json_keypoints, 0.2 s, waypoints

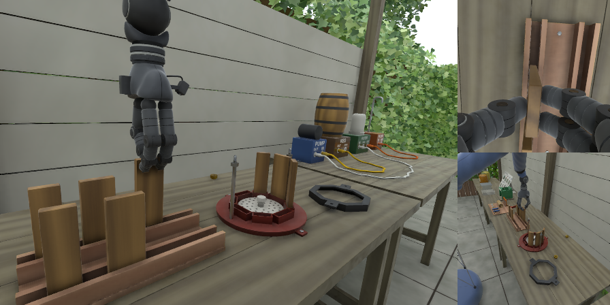R 685 -440 179, -1 0 -100, -84 54 0, 8, tips 0 -16 176, 15 14 178, -15 14 178. Base. Camera 409 -43 297, 27 -94 -20, -96 -29 6
{"arm": {"points": [685.5, -439.6, 298.9, 696.6, -447.5, 178.9, 673.2, -432.4, 179.0], "thumb": [0.0, -16.2, 176.3], "index": [15.2, 14.3, 177.7], "middle": [-15.2, 13.9, 177.8]}, "base": [0.0, 0.0, 0.000]}

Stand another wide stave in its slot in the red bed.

{"arm": {"points": [676.1, -457.4, 327.2, 683.7, -463.2, 207.2, 666.9, -452.3, 207.3], "thumb": [0.0, 10.5, 162.1], "index": [15.2, -6.9, 168.3], "middle": [-15.2, -6.6, 167.8]}}
